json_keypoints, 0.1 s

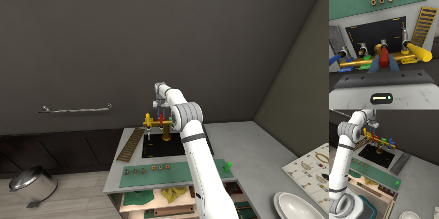R 689 278 321, 0 0 -100, -14 99 0, 26. Base. Camera 13 162 806, 84 11 -53, 13 -99 0
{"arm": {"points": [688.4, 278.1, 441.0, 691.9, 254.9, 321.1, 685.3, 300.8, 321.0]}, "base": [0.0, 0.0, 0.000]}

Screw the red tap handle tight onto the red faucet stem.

{"arm": {"points": [688.7, 278.2, 440.7, 687.1, 267.9, 320.7, 690.6, 288.0, 320.7]}, "base": [0.1, 0.0, 0.000]}
